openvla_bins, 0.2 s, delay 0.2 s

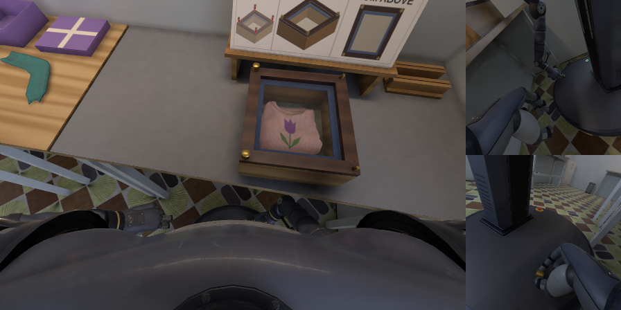R 132 369 861, 8 73 68, -98 19 -8, 4, tips 15 33 124, 16 58 126, 7 45 63, -10 43 56, -22 41 51. L -236 225 589, 0 41 91, -97 23 -10, 28, tips 15 -25 125, 23 -68 126, 6 -69 126, -10 -40 66, -21 -39 60. Base. Head 0 66. Camera 1227, 0 -41 -91

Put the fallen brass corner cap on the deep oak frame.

134 127 118 137 130 136 0 128 128 128 128 128 128 128 128 128 128 128 128 128 128 128 128 128 128 128 128 128 74 128 128 128 128 128 128 128 128 128 128 128 128 128 128 128 128 128 128 128 128
